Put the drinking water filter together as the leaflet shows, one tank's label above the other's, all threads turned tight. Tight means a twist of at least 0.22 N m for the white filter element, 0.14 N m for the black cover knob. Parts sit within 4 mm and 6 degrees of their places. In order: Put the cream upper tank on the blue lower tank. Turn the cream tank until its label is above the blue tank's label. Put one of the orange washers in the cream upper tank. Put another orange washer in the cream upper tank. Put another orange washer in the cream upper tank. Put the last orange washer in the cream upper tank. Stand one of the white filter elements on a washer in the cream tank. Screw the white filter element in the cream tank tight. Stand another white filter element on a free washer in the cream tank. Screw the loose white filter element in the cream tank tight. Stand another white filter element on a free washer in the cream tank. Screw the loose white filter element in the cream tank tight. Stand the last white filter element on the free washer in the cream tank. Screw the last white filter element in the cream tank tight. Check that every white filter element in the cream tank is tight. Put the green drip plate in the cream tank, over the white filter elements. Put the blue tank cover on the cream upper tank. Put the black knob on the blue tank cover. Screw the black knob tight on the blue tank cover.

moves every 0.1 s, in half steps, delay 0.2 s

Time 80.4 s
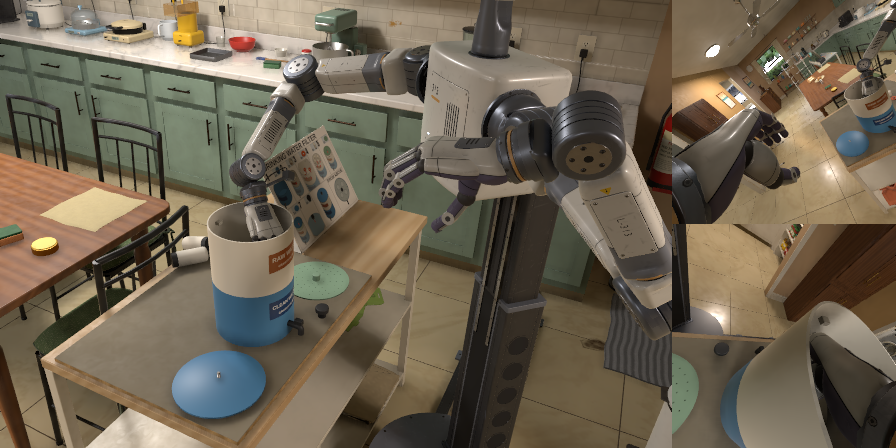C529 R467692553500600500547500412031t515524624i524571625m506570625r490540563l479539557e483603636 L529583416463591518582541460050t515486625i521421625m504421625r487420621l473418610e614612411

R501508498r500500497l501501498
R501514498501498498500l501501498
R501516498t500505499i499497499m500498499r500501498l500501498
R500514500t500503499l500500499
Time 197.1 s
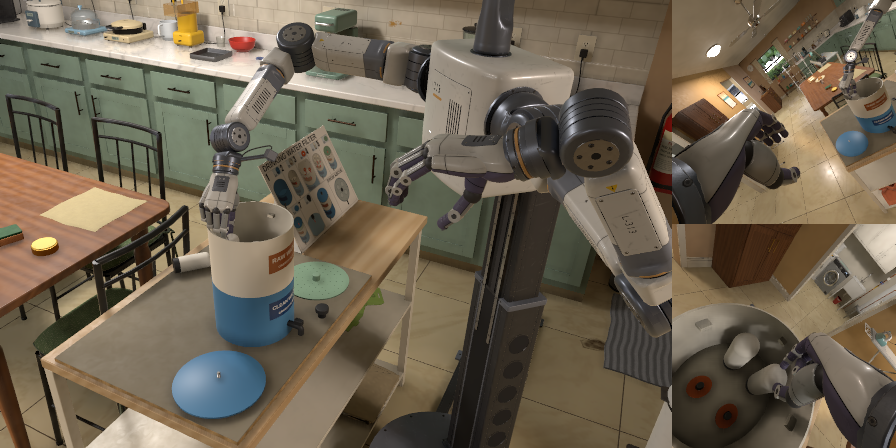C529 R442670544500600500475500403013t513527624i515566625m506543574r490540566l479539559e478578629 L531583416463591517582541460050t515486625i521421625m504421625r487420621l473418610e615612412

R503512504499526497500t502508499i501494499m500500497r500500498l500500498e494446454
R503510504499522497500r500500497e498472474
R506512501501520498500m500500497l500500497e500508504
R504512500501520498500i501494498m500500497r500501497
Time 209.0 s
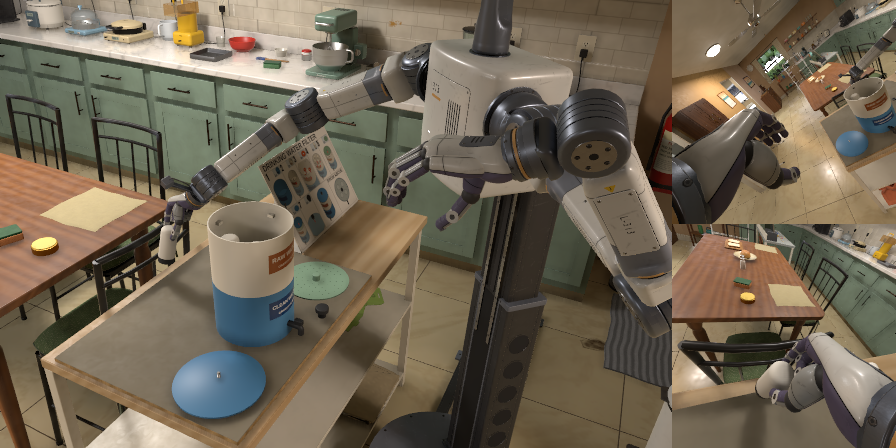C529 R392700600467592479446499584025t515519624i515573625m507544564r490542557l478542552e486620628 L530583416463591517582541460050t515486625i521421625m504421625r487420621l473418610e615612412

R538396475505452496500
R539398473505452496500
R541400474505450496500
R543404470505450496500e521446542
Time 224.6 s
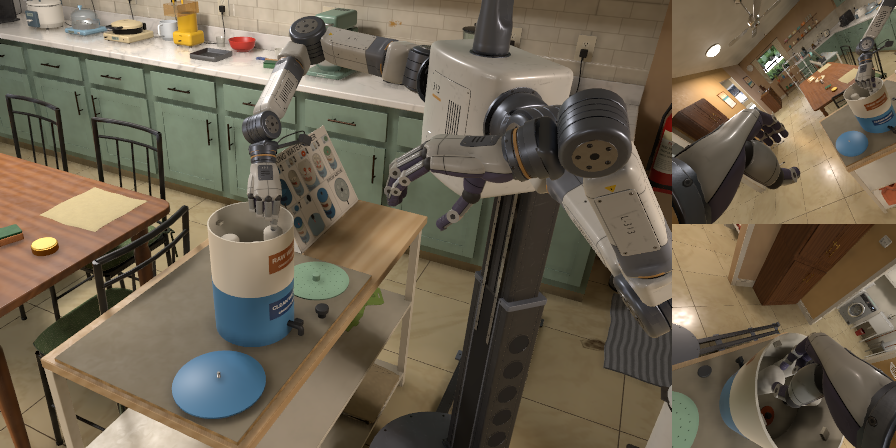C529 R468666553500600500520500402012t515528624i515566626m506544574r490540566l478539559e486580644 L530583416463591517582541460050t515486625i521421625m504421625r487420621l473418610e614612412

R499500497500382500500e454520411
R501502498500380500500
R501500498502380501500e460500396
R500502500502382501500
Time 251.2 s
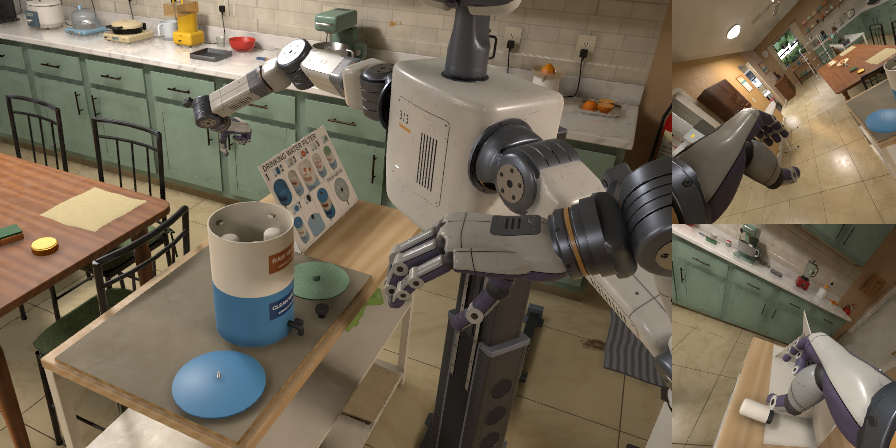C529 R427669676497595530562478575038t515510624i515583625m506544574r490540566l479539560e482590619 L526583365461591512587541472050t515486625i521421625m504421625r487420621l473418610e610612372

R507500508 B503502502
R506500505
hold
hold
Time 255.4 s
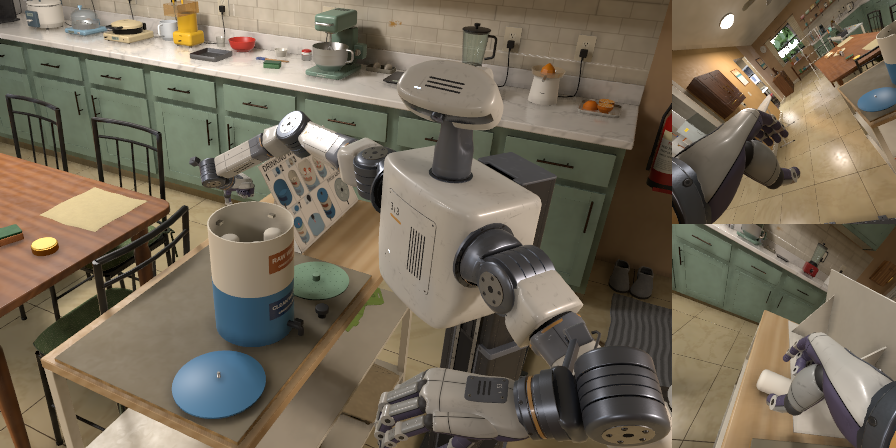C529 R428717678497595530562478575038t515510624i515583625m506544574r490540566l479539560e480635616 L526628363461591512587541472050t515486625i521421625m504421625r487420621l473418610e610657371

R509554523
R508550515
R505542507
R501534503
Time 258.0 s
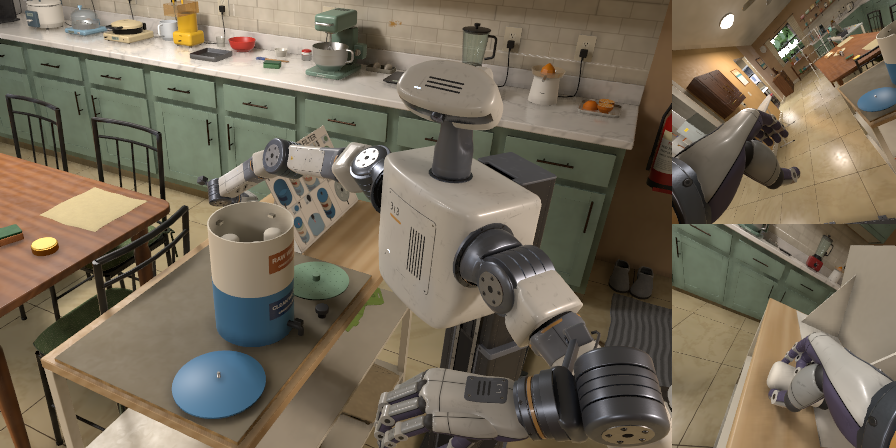C529 R430733683497595530562478575026t515518625i515573625m506544566r490541560l478540554e472649608 L526628363461591512587541472050t515486625i521421625m504421625r487420621l473418610e610657371

R484444492494500490500
R485446490494500490500
R491452486492500489500
R502466483492500489500
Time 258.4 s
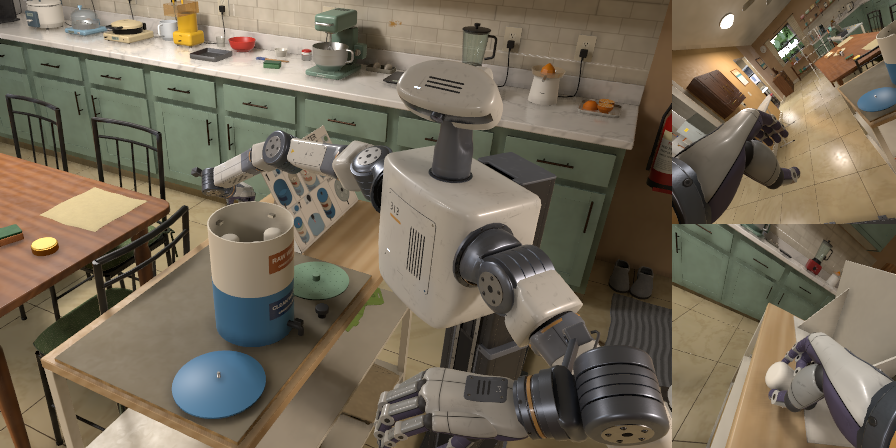C529 R428725682502596527561478576026t515518625i515573625m506544566r490541560l478540554e472645609 L526628363461591512587541472050t515486625i521421625m504421625r487420621l473418610e610657371

R514478478492500489500
R527490474493500492500
R537496468493500492500
R543500466
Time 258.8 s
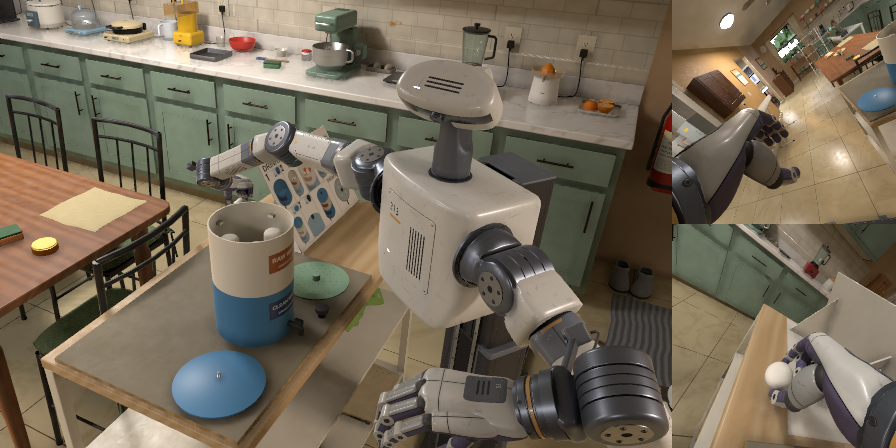C529 R429718678509597521559477577026t515518625i515573625m506544566r490541560l478540554e473640611 L526628363461591512587541472050t515486625i521421625m504421625r487420621l473418610e610657371

R542502468496500495500
R533494476
R515478488
R500468491
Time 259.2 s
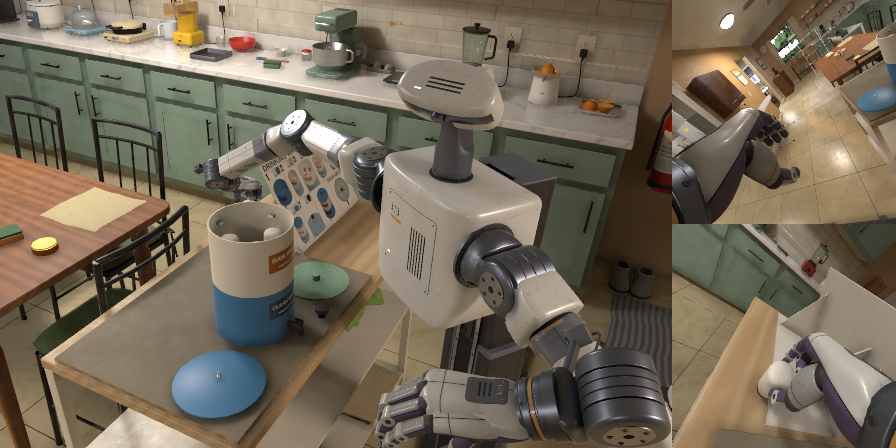C529 R437717671513597519558477578026t515518625i515573625m506544566r490541560l478540554e483635618 L526628363461591512587541472050t515486625i521421625m504421625r487420621l473418610e610657371

R490468484497502501500
R483478471494500503500
R476484460492500507500
R471486456490500506500
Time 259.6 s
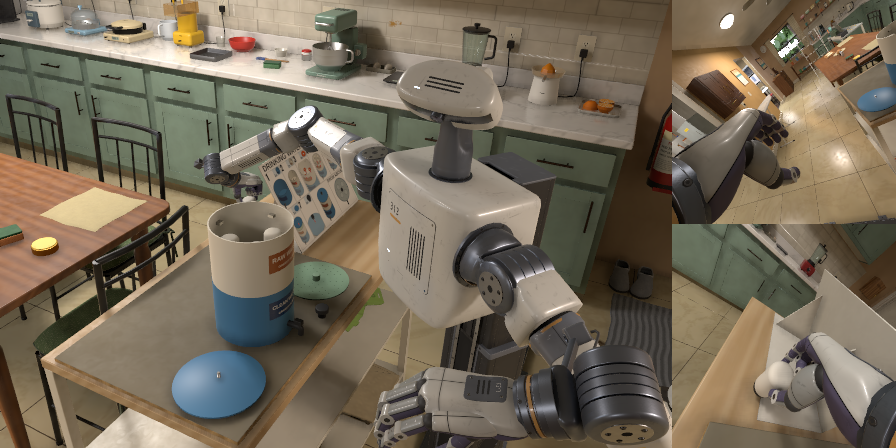C529 R437712668513598517559479578026t515518625i515573626m506544566r490541560l478540554e488633621 L526628363461591512587541472050t515486625i521421625m504421625r487420621l473418610e610657371

R469488455490500506500
R470488453490500506500
R471488451491500509500
R471486451491500509500
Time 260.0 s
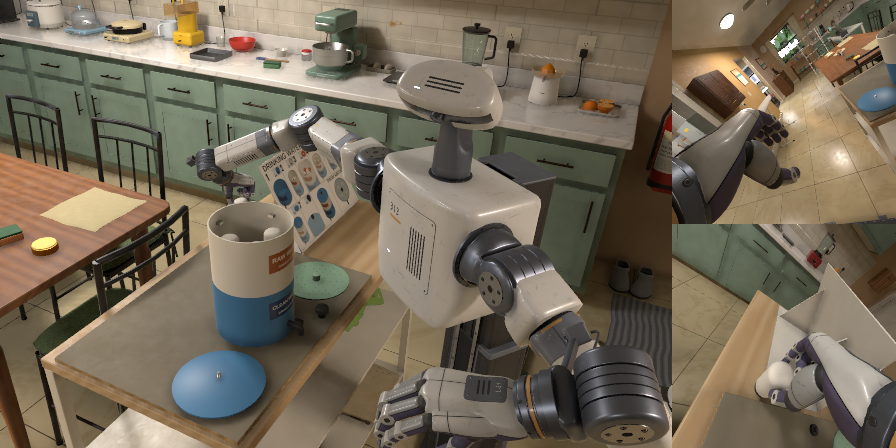C529 R431709659508599511559487579026t515518625i515573626m506544566r490541560l478540554e488632621 L526628363461591512587541472050t515486625i521421625m504421625r487420621l473418610e610657371

R472486454490500506500
R471488456490500506500
R474490459490500506500
R480492469493500505500
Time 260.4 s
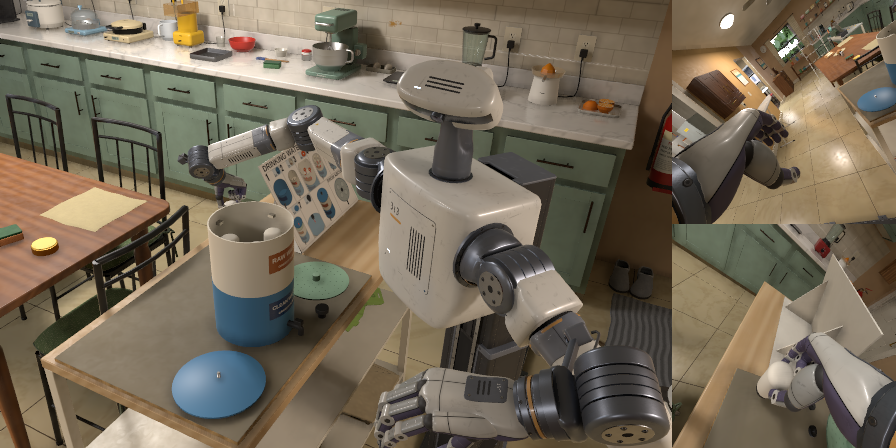C529 R425707649503600504560495580026t515518625i515573626m506544566r490541560l478540554e486632620 L526628363461591512587541472050t515486625i521421625m504421625r487420621l473418610e610657371

R490494484
hold
hold
hold
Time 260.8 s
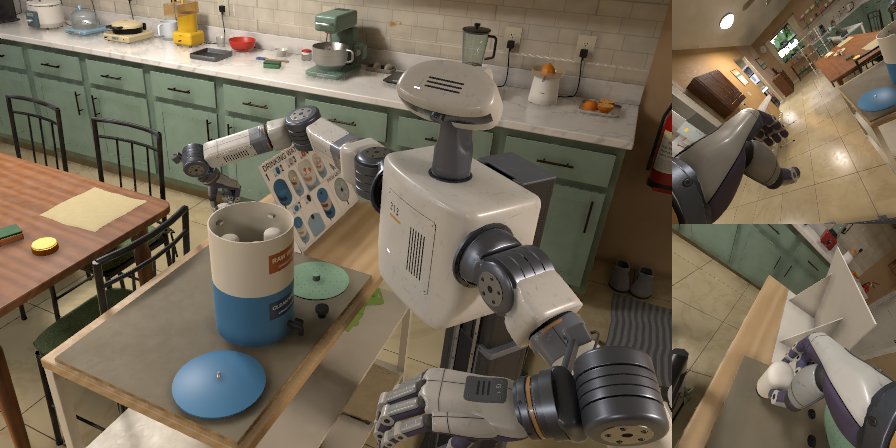C529 R422706644500600500560500580026t515518625i515573626m506544566r490541560l478540554e485632620 L526628363461591512587541472050t515486625i521421625m504421625r487420621l473418610e610657371

R501488485t501511498i501491498m500501499r499501498l500501499
R501478467i501490498m500501498
R500474457t501512498i501489498m500501498r500501498l500501498
R501476460m500500498r500501498
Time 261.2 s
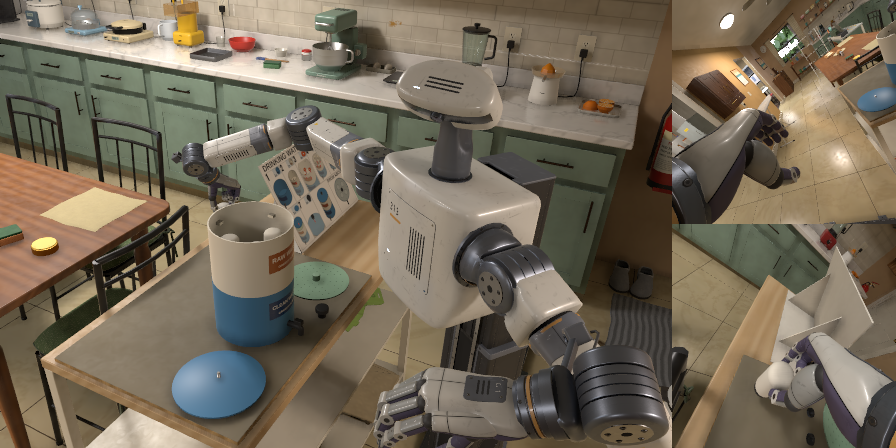C529 R422705642500600500560500580025t515518625i515573625m506544566r490542559l478541553e485632620 L526628363461591512587541472050t515486625i521421625m504421625r487420621l473418610e610657371

R500484475m500500498
hold
hold
hold
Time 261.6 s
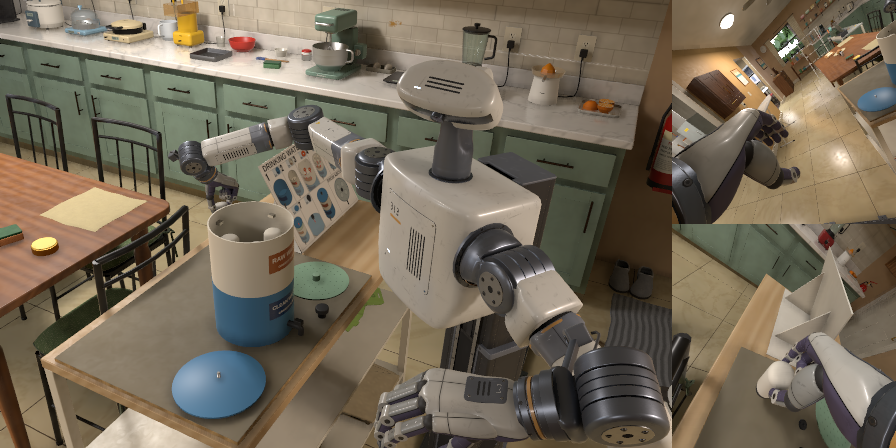C529 R421701635500600500560500580025t515519624i515573625m506545563r490543557l478542551e486631620 L526628363461591512587541472050t515486625i521421625m504421625r487420621l473418610e610657371

hold
hold
hold
R500492500 L500494500
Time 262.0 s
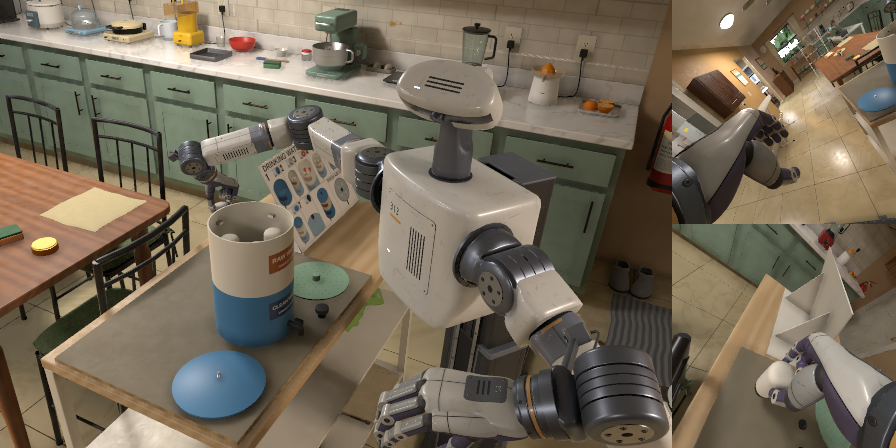C529 R421701635500600500560500580025t515519624i515573625m506545563r490543557l478542551e486631620 L526628363461591512587541472050t515486625i521421625m504421625r487420621l473418610e610657371

R500482500e500484500 L500482500e500482500
R500470500e500468500 L500470500e500470500
R500458500e500456500 L501460498e500458500
R502448501e502456501 L501452498e501452498
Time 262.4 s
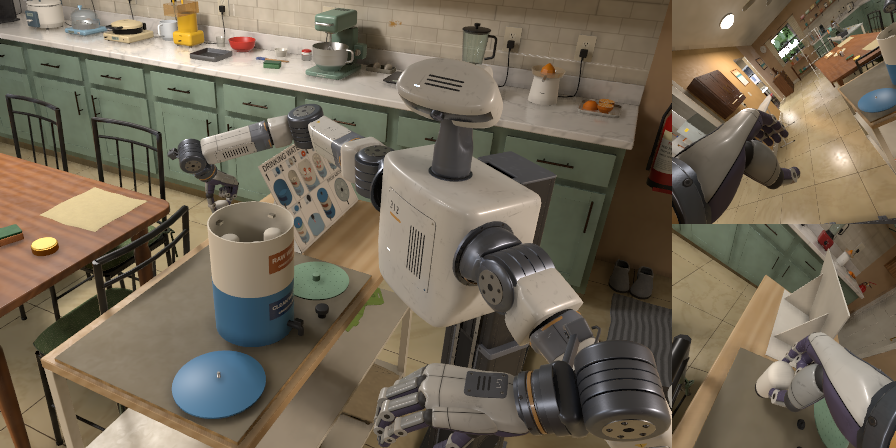C529 R421697635500600500560500580025t515519624i515573625m506545563r490543557l478542551e486628620 L526624363461591512587541472050t515486625i521421625m504421625r487420621l473418610e610653371

R502444501e504456502 L500446500e499448497
R501450498e502456501 L502450501e499452497
R501456498e500456500 L500456500e500456500
R500456500e500458500 L501460498e500458500
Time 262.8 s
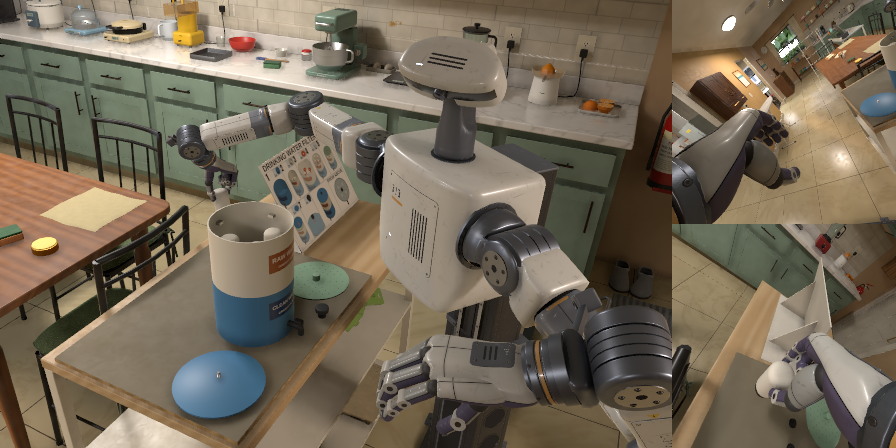C529 R422687636500600500560500580025t515519624i515573625m506545563r490543557l478542551e487619620 L526614363461591512587541472050t515486625i521421625m504421625r487420621l473418610e610643370

R500456500e500458500 L500460500e500460500
R500458500e500458500 L500458500e500460500
R500456500e500458500 L500456500e500456500
R500458500e500458500 L501460498e500458500
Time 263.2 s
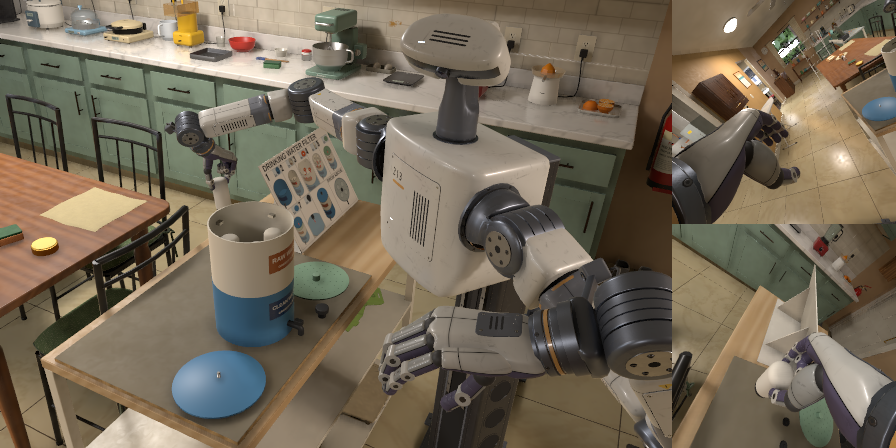C529 R422679635500600500560500580025t515519624i515573625m506545563r490543557l478542551e486613620 L526606363461591512587541472050t515486625i521421625m504421625r487420621l473418610e610637370

R500456500e500458500 L501460498e500458500
R503456499e500458500 L500458500e500458500
R501456498e500458500 L500458500e500458500
R500458500e500458500 L502458501e500460500
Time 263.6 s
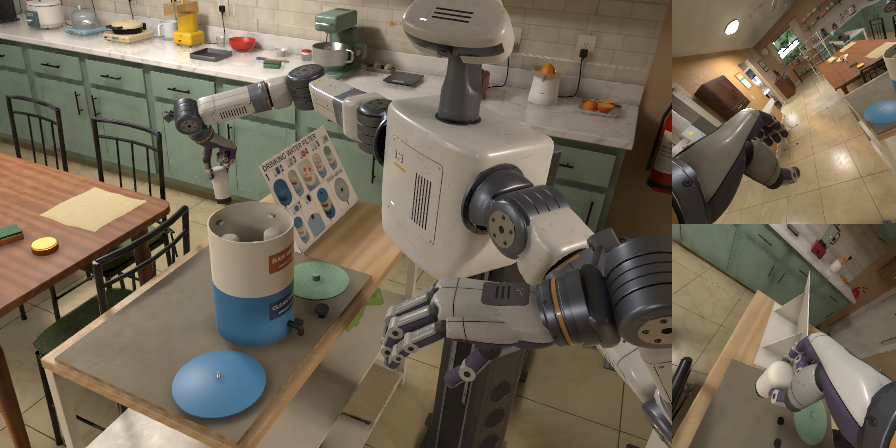C529 R421671636500600500560500580025t515519624i515573625m506545563r490543557l478542551e486604620 L526598363461591512587541472050t515486625i521421625m504421625r487420621l473418610e610628370

R500458500e500458500 L503460499e500460500
R500460500e500460500 L500462500e500460500
R500460500e500460500 L500462500e500462500
R500464500e498460499 L500466500e499464502
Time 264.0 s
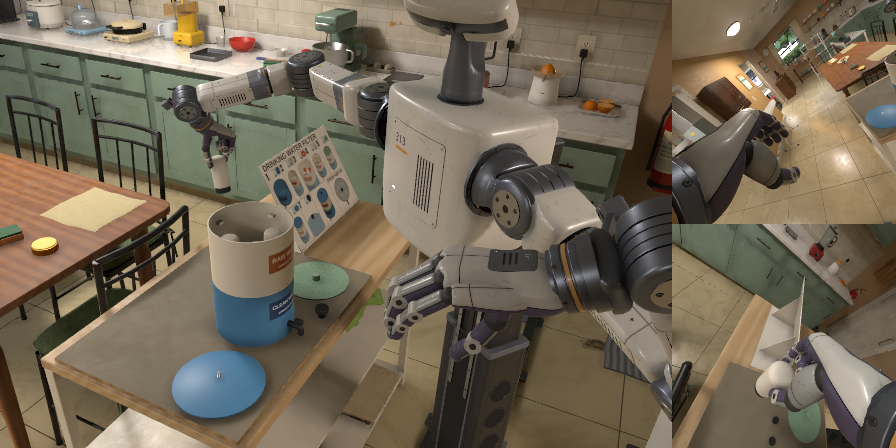C529 R421662635500600500560500580025t515519624i515573625m506545563r490543557l478542551e486596620 L526589363461591512587541472050t515486625i521421625m504421625r487420621l473418610e610619370

R500474500e496462498 L501476498e500474504
R501486498 L501488498
hold
L500500500
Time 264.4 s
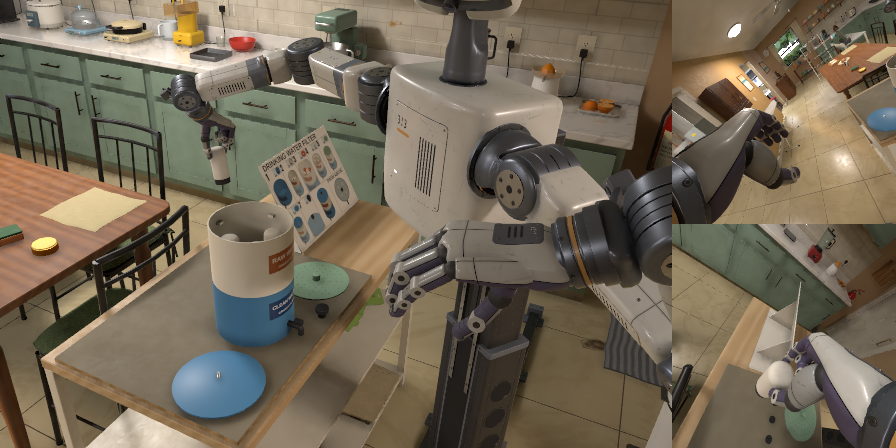C529 R421656636500600500560500580025t515519624i515573625m506545563r490543557l478542551e486588620 L526583363461591512587541472050t515486625i521421625m504421625r487420621l473418610e610612371

hold
hold
R500498500
hold
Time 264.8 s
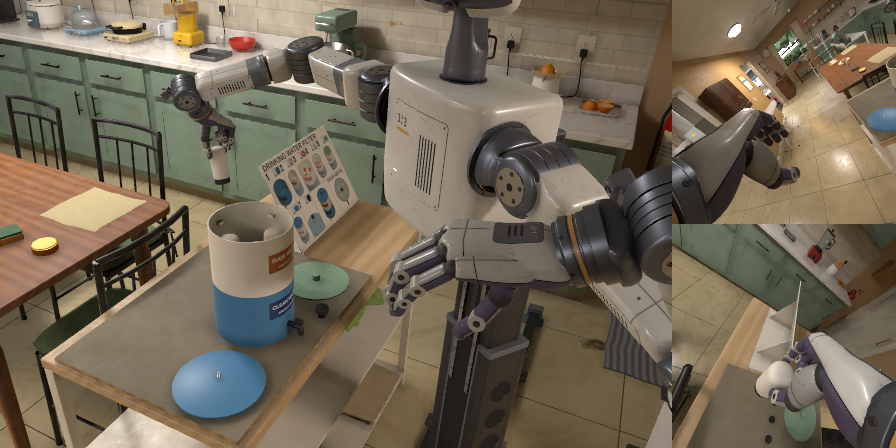C529 R422656635500600500560500580025t515519624i515573625m506545563r490543557l478542551e486587620 L526583363461591512587541472050t515486625i521421625m504421625r487420621l473418610e610612371

R497498496 B499499499
R496498491 B498498499
R492498489 B496498499
R491498486 B496497498
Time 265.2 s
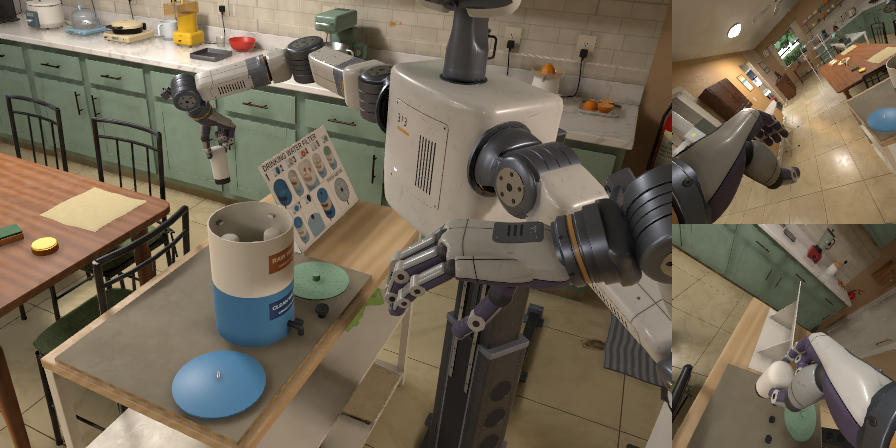C529 R421656635500600500560500580025t515519624i515573625m506545563r490543557l478542551e486587620 L526583364461591512587541472050t515486625i521421625m504421625r487420621l473418610e610612371

R493498483500498500500 B495496497
R488500480 B494496497
R487498477 B493495497
R483498476 B493494497
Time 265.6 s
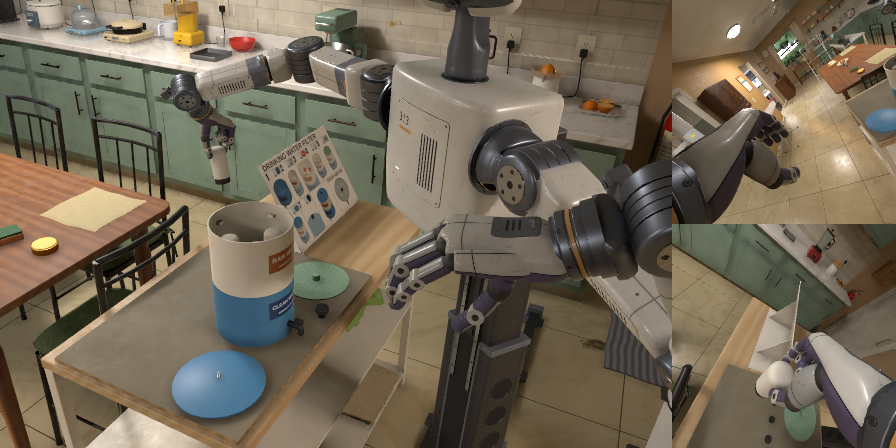C529 R422656635500600500560500580025t515519624i515573625m506545563r490543557l478542551e486587622 L526583366461591512587541471050t515486625i521421625m504421625r487420621l473418610e610612373

R483498473500498500500 B492493496
R482498470 B491493496
R482498466500498500500 B490492495
R480498465500498500500 B490492495
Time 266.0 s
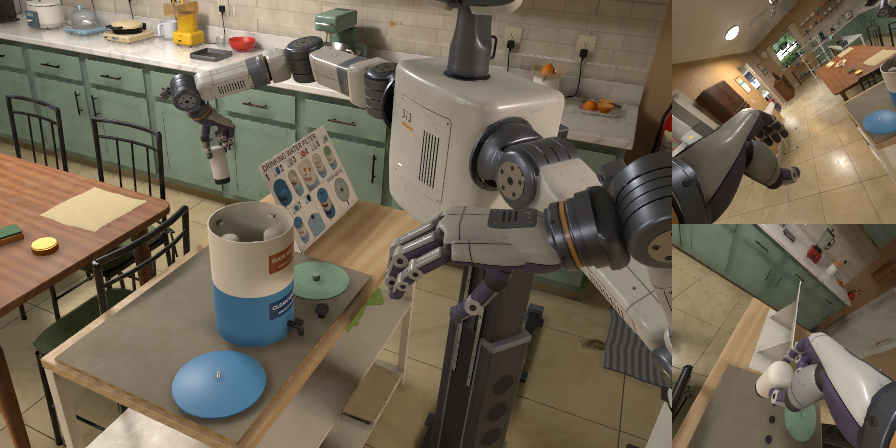C529 R421656636500600500560500580025t515519624i515573625m506545563r490543557l478542551e485588624 L526583370461591513586541471050t515486625i521421625m504421625r487420621l473418610e611612376

R478498464 B489492495
R478498459500498500500 B488491495
R477498457500496500500 B488490494
R475500458 B488490494
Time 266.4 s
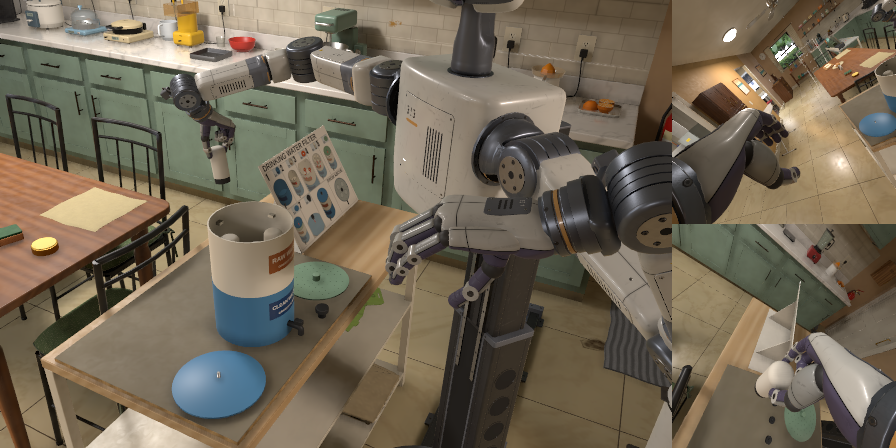C529 R422656636500600500560500580025t515519624i515573625m506545563r490543557l478542551e485589628 L527583377461591514586541469050t515486625i521421625m504421625r487420621l473418610e612612382

R473500457 B488490494
R474498455500498500500 B487489494
R475498453500496500500 B487489494
R475498453 B487489493
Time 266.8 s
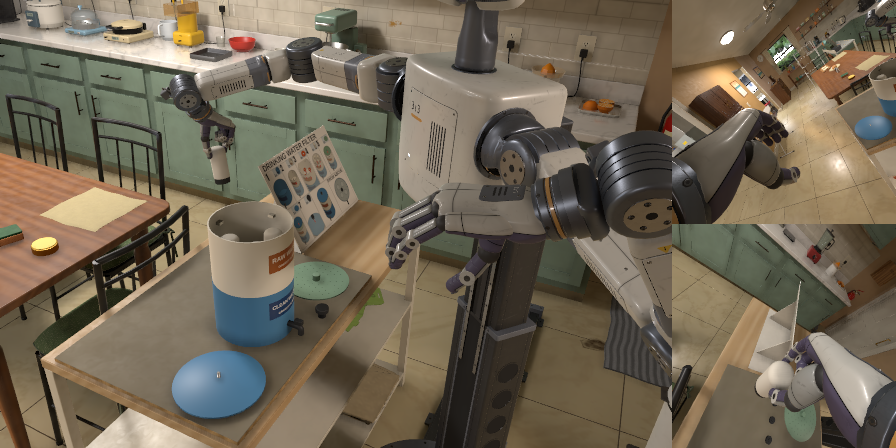C529 R421656636500600500560500580025t515519624i515573625m506545563r490543557l478542551e485589631 L528583383462591514585541468050t515486625i521421625m504421625r487420621l473418610e612612386

R477498454500498500500 B487489493
R475498453500498500500 B487489494
R473498452500496500500e472498472 B487489494
R475498453e470496471 B488489494
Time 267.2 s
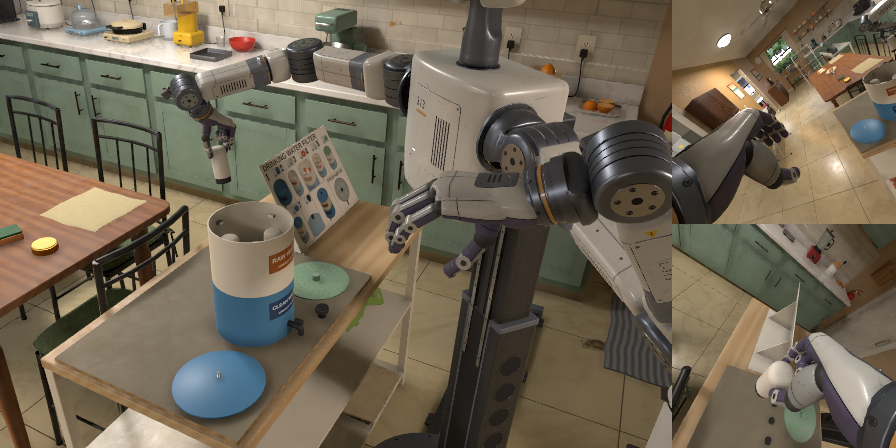C529 R422656636500600500560500580025t515519624i515573625m506545563r490543557l478542551e485591634 L528583391462591515585541466050t515486625i521421625m504421625r487420621l473418610e613612392

R475498453499498502500 B488489494
R476498456500498500500 B488489494
R476498456500496500500 B488489494
R477500457 B488489494
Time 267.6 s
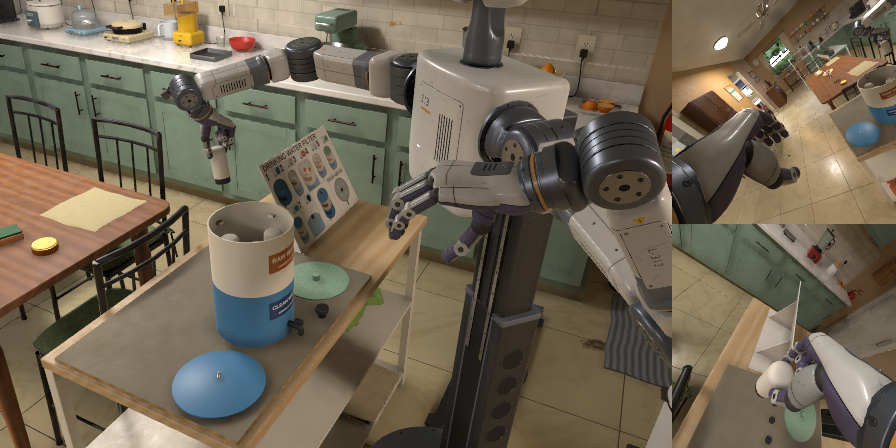C529 R422656636500600500560500580025t515519624i515573625m506545563r490543557l478542551e484591636 L529583398462591515584541464050t515486625i521421625m504421625r487420621l473418610e614612397

R479500458 B489490494
R480498460500498500500 B490491494
R482498461 B490491495
R481498463500498500500 B491491496
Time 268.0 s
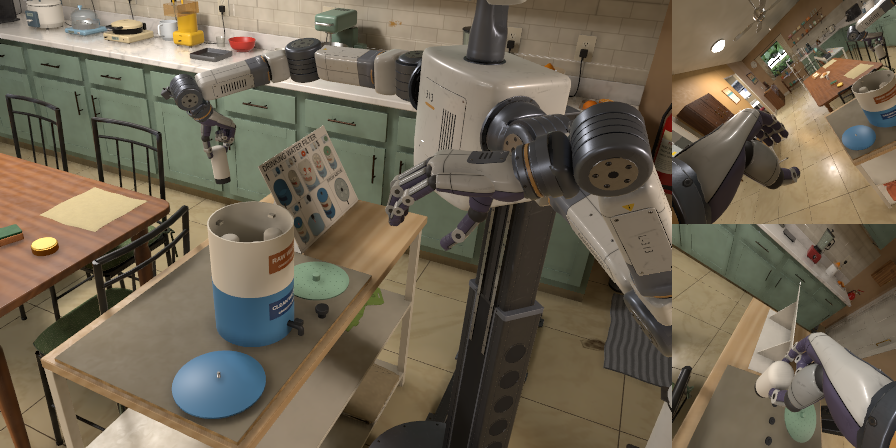C529 R422656636500600500560500580025t515519624i515573625m506545563r490543557l478542551e483591638 L530583405462591516583541463050t515486625i521421625m504421625r487420621l473418610e614612403

R483498464500498500500 B491491496
R485498472500498500500 B492493496
R487498473 B493493496
R489498474500498500500 B494494496
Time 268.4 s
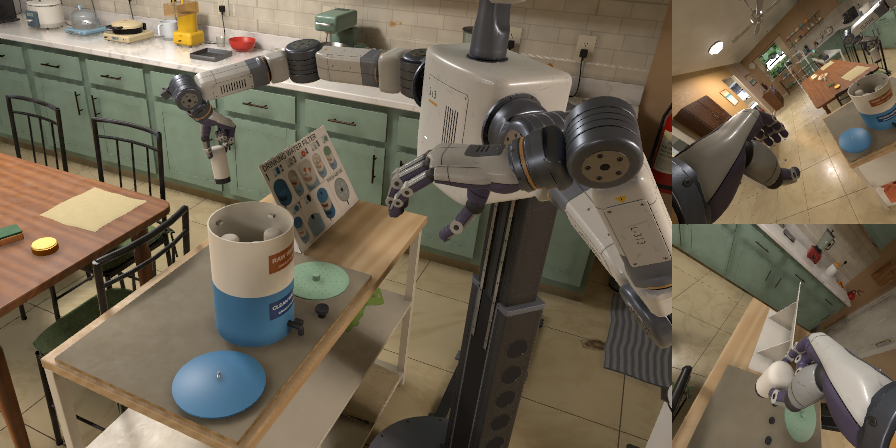C529 R422656636500600500560500580025t515519624i515573625m506545563r490543557l478542551e483592639 L530583412463591517583541462050t515486625i521421625m504421625r487420621l473418610e615612408

R488500476 B494495497
R490498481 B495495498
R491498482 B496495498
R495498488 B497497498
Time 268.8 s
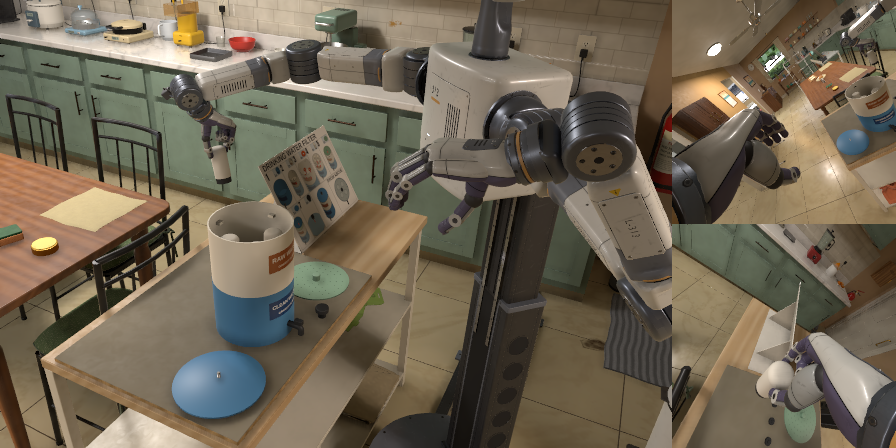C529 R422656636500600500560500580025t515519624i515573625m506545563r490543557l478542551e483593640 L531583415463591517583541461050t515486625i521421625m504421625r487420621l473418610e615612411

R496500491500498500500 B498498499
hold
R498498495
hold
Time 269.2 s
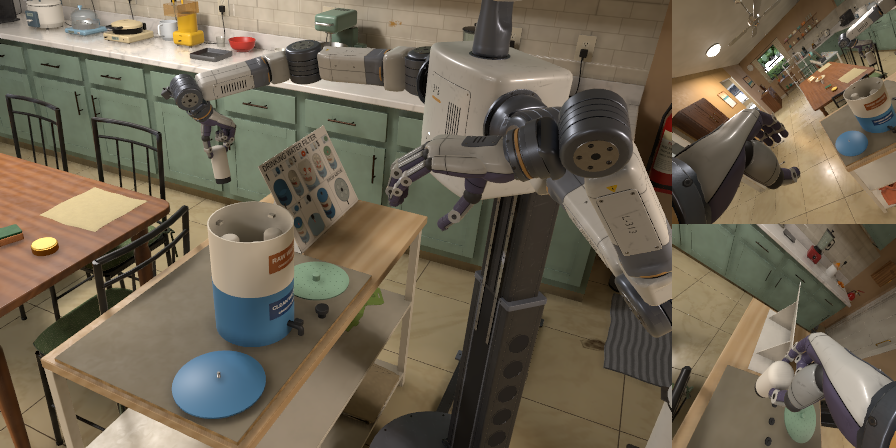C529 R422656636500600500560500580025t515519624i515573625m506545563r490543557l478542551e483593640 L531583417463591517582541461050t515486625i521421625m504421625r487420621l473418610e615612412

hold
hold
hold
R499492493500484500500
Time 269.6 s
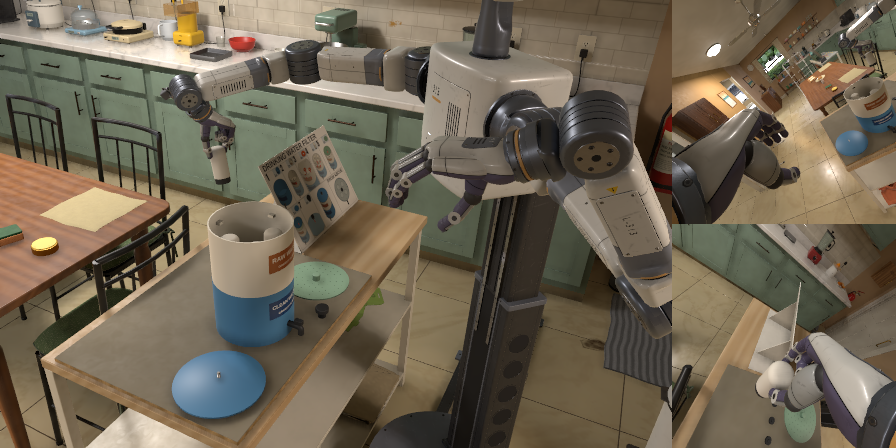C529 R422656636500600500560499580025t515519624i515573625m506545563r490543557l478542551e483593639 L531583416463591517582541461050t515486625i521421625m504421625r487420621l473418610e615612412

R498484483500468500500
R497476471500450500500
R496470464500436500500
R496466460500428500500
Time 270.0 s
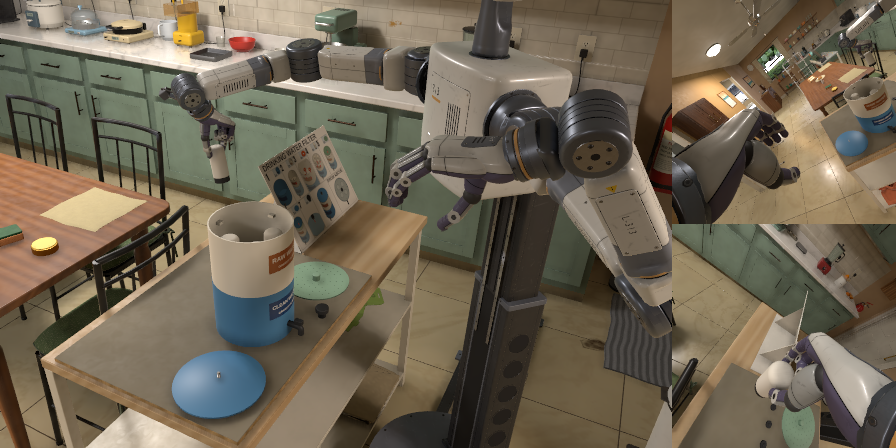C529 R421654633500600500542500591025t515519624i515573625m506545563r490543557l478542551e484591642 L531583417463591517582541461050t515486625i521421625m504421625r487420621l473418610e615612412

R498464456500426500500e520474531
R501464455500426500500e520474531
R500464453500426500500e523478530
R502462449500426500500e525486531
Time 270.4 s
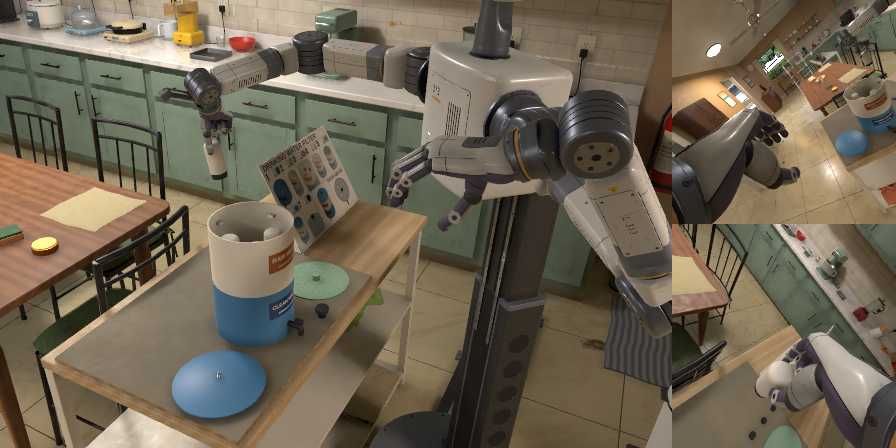C529 R420647624500600501492499600025t515519624i515573625m506545563r490543557l478542551e488587648 L531583417463591517582541461050t515486625i521421625m504421625r487420621l473418610e615612412

R504464448500426500500e524486528
R507464447498426499500e525486529
R511464445498426499500e523488525
R513464444500428500500e525492526
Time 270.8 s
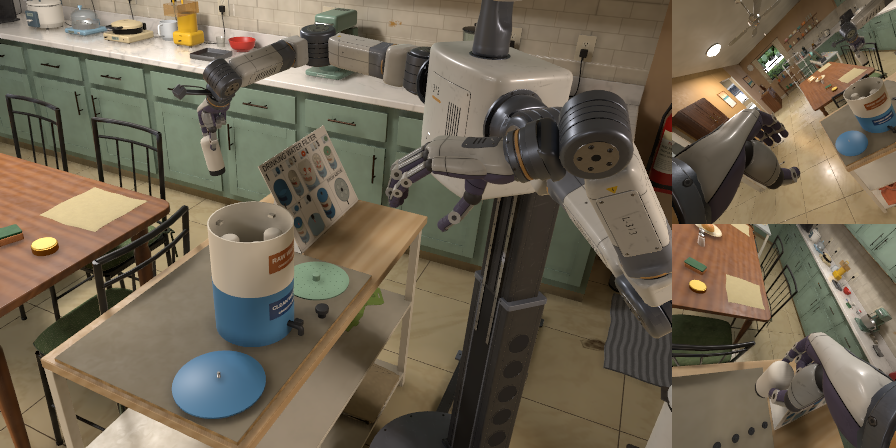C529 R421641615500600501448499586025t515519624i515573625m506545563r490543557l478542551e492585652 L531583417463591517582541461050t515486625i521421625m504421625r487420621l473418610e615612412

R513466444499428502500e524490524
R516468443497428501500
R521468443498430499500
R522470441500428500500
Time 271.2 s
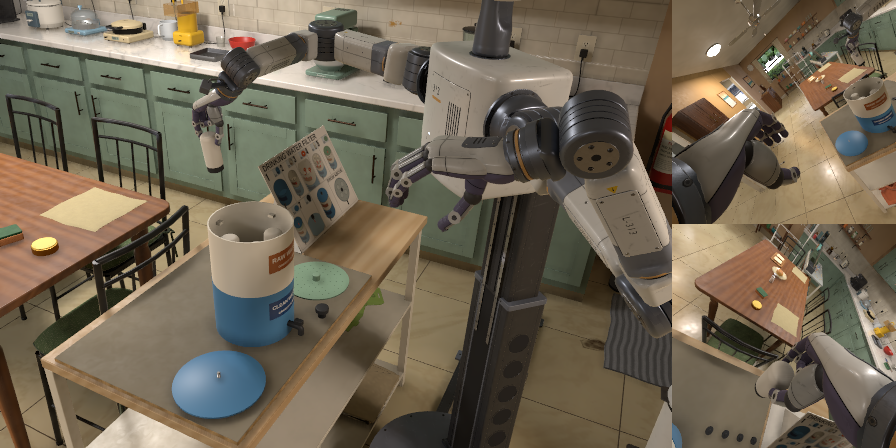C529 R423634604499600500413499549025t515519624i515573625m506545563r490543557l478542551e496582657 L531583417463591517582541461050t515486625i521421625m504421625r487420621l473418610e615612412

R523472442500428500500
R525476443500428500500
R527478444498428499500
R528482447498426499500t500512498r500501499e510492507
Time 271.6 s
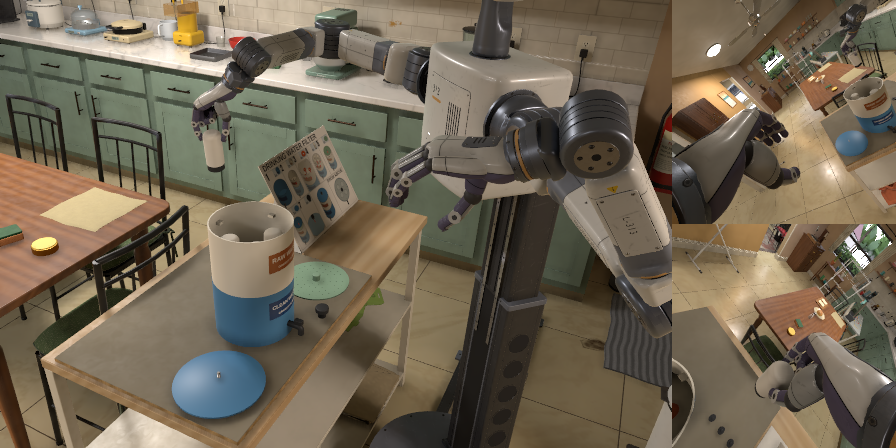C529 R429627590500600500400500494025t515519624i515573625m506545563r490543557l478542551e501582661 L531583417463591517582541461050t515486625i521421625m504421625r487420621l473418610e615612412

R528484451500426500500
R527488453500424500500
R528492454498424499500
R527494457498422499500
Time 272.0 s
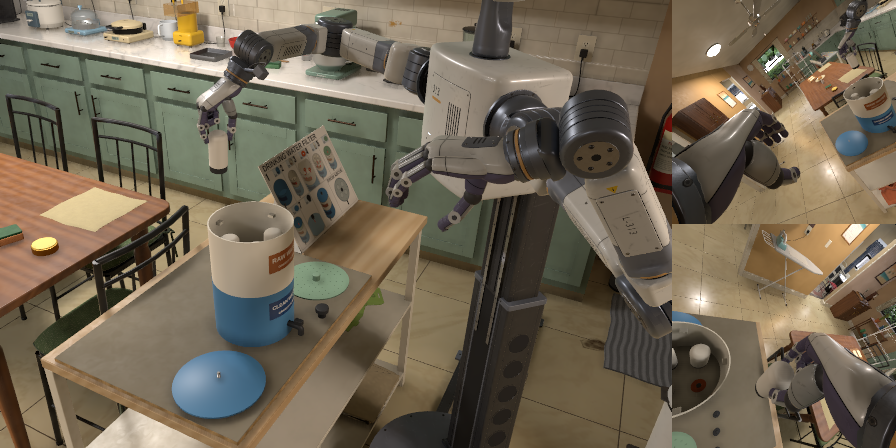C529 R434624581500600500413500451025t515519624i515573625m506545563r490543556l478542551e502581662 L531583417463591517582541461050t515486625i521421625m504421625r487420621l473418610e615612412

R526496464500422500500
R525500466500420500500
R524504467500420500500
R522506471500418500500e467506467
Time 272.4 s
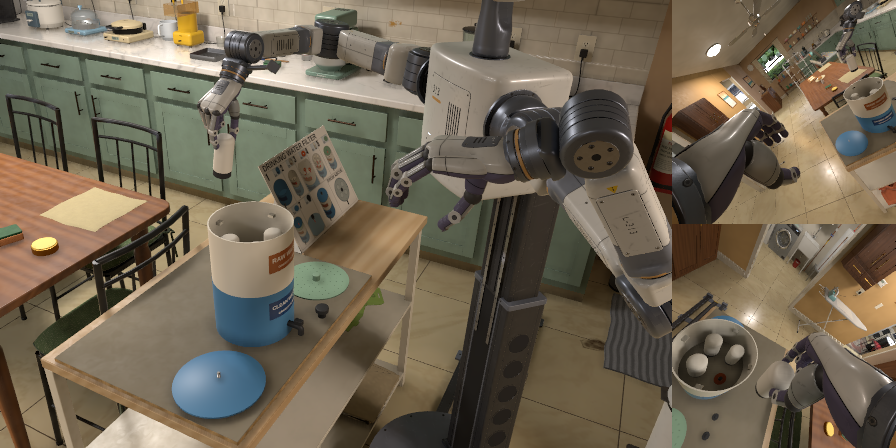C529 R439624573500600500451500413025t515519624i515573625m506545563r490543556l478542551e499582660 L531583417463591517582541461050t515486625i521421625m504421625r487420621l473418610e615612412

R522506475500418500500e464504461
R520508479500418500500e460508455
R519510481500418500500e458506447
R516512481500418500500
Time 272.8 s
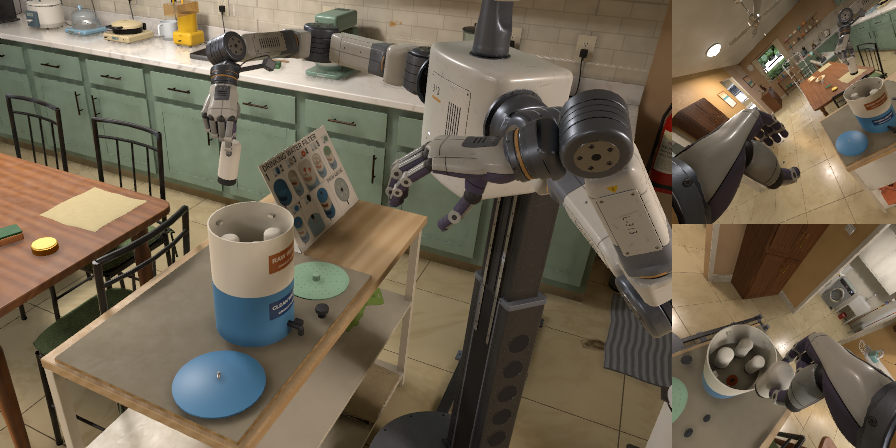C529 R444625567500600500506500400025t515519624i515573625m506545563r490543556l478542551e493583653 L531583417463591517582541461050t515486625i521421625m504421625r487420621l473418610e615612412

R515514483500418500500
R514514487500418500500
R513514489500418500500
R512514490500418500500e465502432
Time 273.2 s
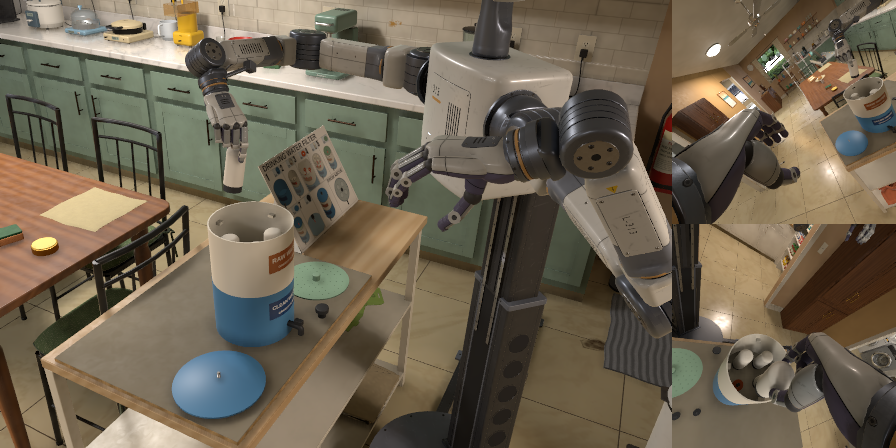C529 R447628563500600500566500425025t515519624i515573625m506545563r490543556l478542551e482586638 L531583416463591517582541461050t515486625i521421625m504421625r487420621l473418610e615612412

R511516492502418501500e472498433
R510516494502418501500e476498438
R510516494500420500500e481492441
R509516496500422500500e485472447
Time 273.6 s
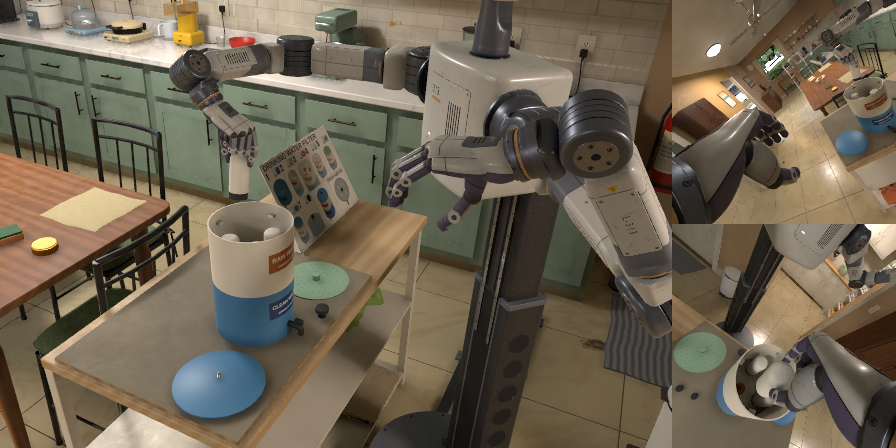C529 R449631562500600500594500466025t515519624i515573625m506545563r490543556l478542551e477586628 L531583417463591517582541461050t515486625i521421625m504421625r487420621l473418610e615612412

R507516499500428500500e488458453
R504512500500442500500e493460462
R504506500500458500500e496468473
R502504501500476500500
